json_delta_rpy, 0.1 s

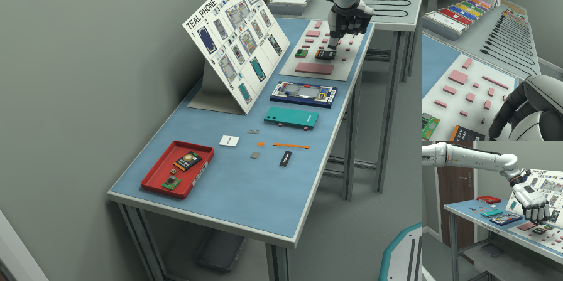R 548 -250 49, 17 -2 -98, -12 -99 0, 0, tips 24 52 155, 26 80 157, 9 63 89, -14 60 80, -31 59 72. Base. Camera 301 975 710, 41 -66 -63, -90 -41 -15

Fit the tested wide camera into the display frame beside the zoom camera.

{"arm": {"position": {"x": 9.7, "y": 21.4, "z": 0.0}}}
